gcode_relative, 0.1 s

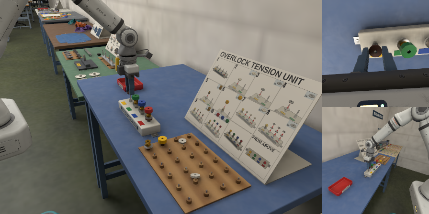R 571 -107 86, 0 0 -100, -18 -98 0, 26. Camera 79 -982 497, 54 72 -44, 80 -60 -1

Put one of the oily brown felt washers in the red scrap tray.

G91 G1 X5.4 Y10.4 Z4.1 A0.0 B0.0 C0.0 S20.1
